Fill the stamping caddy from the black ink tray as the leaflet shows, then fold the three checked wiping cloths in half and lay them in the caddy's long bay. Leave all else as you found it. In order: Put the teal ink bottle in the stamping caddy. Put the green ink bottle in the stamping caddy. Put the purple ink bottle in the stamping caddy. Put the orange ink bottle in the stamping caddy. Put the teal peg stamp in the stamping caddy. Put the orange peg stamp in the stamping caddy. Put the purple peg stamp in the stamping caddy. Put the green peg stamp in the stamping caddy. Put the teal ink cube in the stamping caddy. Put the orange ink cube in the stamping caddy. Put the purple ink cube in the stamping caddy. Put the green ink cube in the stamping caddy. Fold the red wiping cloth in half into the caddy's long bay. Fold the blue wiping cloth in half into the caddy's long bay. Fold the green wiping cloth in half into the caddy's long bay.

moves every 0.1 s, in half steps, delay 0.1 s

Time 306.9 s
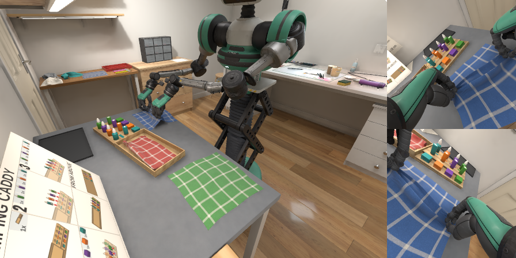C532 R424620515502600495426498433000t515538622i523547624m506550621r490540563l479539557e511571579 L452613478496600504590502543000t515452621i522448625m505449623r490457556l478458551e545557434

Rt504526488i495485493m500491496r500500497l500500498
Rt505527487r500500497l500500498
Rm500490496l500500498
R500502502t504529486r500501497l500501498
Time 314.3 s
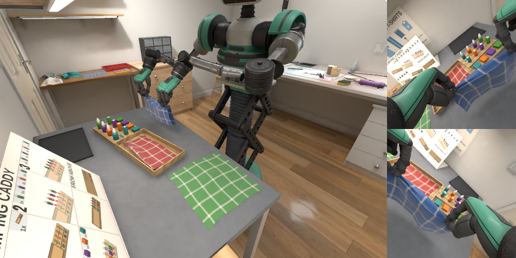C532 R436582480503600496436499423000t515539623i523546624m507549623r490543556l478542551e487563572 L469581444495600504583502556000t515452621i522448625m505449623r490457556l478458551e556539401

R514498427498494502500 L522500429500494500500
R512500425500494500500 L520498429500494498500
R512500425500494500500 L520498429498494498500
R510500425500494500500 L518500429500494500500
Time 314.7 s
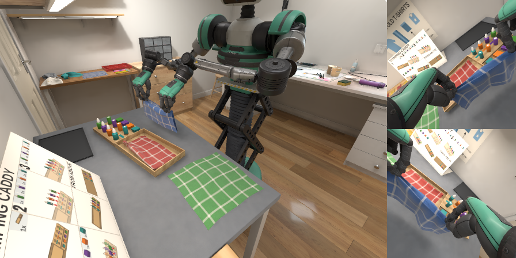C532 R439582463503600496440499420000t515539623i523546624m507549623r490543556l478542551e480566558 L473581428496600503580502560000t515452621i522448625m505449623r490457556l478458551e567537393

R510498425498496500500 L518500427500494500500e541490476
R506498426498496500500 L514500427500494500500e537488478
R502500428498496500500 L506498428498494500500e529490484
R492500432500496500500 L494498434e518494491
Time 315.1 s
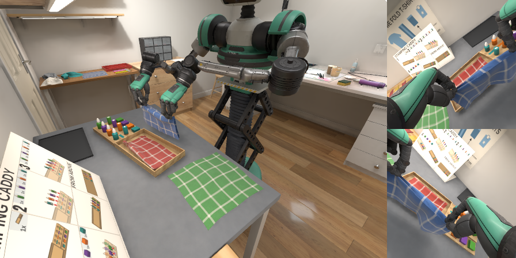C532 R441581449503600496442499418000t515539623i523546624m507549623r490543556l478542551e478567547 L476582415495600503578502563000t515452621i522448625m505449623r490457556l478458551e573536389

R481500439500496502500 L483498441500498500500e504492496
R471502448 L471500450
R463500452 L463500454
R459500454 L461500456
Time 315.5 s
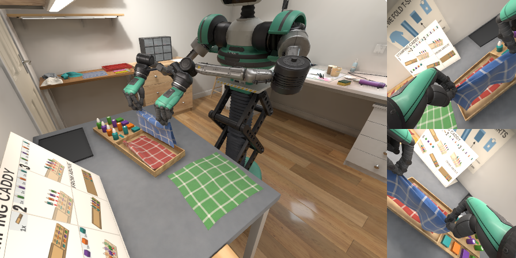C532 R436582437503600496444499417000t515539623i523546624m507549623r490543556l478542551e475566534 L471581403496600503577501564000t515452621i522448625m505449623r490457556l478458551e574535388

R459500454 L461498454
R459500456 L461498454
R459500456 L463500456
R462502458 L466502460
